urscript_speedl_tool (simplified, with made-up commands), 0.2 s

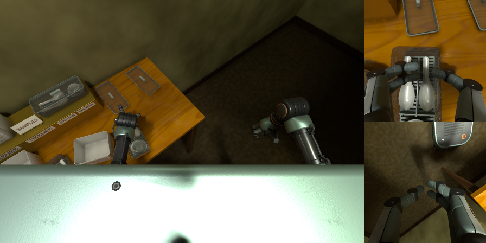R 360 688 252, 0 100 -1, -100 0 8, 5, tips 0 -11 145, 12 11 147, -12 11 147. L -291 771 363, -30 85 44, 87 5 49, 22, tips 0 20 129, 12 -19 131, -12 -19 131. Base. Head 0 65. Camera 834, 0 91 42, 100 0 0

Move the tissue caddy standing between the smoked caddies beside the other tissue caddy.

right: speedl(in_tool([0.000, 0.000, 0.000, 0.00, 0.00, 0.00]), a=5)
right: rq_move(245)
right: set_thumb([0.000, 0.000, 0.000])
right: set_index([0.000, 0.000, 0.000])
right: set_middle([0.000, 0.000, 0.000])
left: speedl(in_tool([0.038, -0.006, -0.060, 0.00, 0.00, 0.00]), a=5)
left: rq_move(211)
left: set_thumb([0.000, 0.000, 0.000])
left: set_index([0.000, 0.000, 0.000])
left: set_middle([0.000, 0.000, 0.000])
set_base([0.000, 0.000, 0.00])
set_head([0.00, 0.00])
